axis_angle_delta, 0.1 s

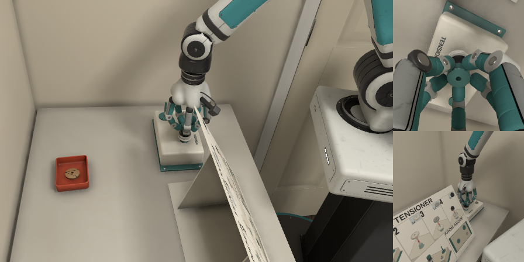R 500 -2 894, -1 0 -100, 97 -23 -1, 27, tips 0 -21 147, 20 -7 147, 14 18 146, -13 18 147, -21 -8 146. Base. Camera 485 765 1550, -1 -75 -66, -99 -9 12

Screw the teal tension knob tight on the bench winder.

position: 0.0 0.0 0.0; rotation: 0.02 -0.02 1.00 20.5; gripper: 4.0; thumb: 0.0 -0.8 -0.1; index: 0.7 -0.2 -0.1; middle: 0.4 0.6 0.0; ring: -0.4 0.5 0.0; little: -0.8 -0.1 0.0
